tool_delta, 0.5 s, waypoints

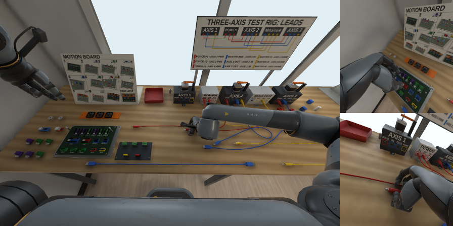R 113 556 323, -25 97 2, 33 6 94, 6, tips 17 30 107, 25 62 109, 6 44 75, -13 41 66. L -398 275 299, 25 97 -2, 88 -23 -42, 20, tips 16 -28 124, 25 -65 124, 6 -65 124, -13 -41 66. Base. Camera 559, 0 78 62, 100 0 0

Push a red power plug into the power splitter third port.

R499500506500500500502t500499500i500501500m500500500r500500499 L500500500t500500500i500499500m500499500r500500500 B500500500
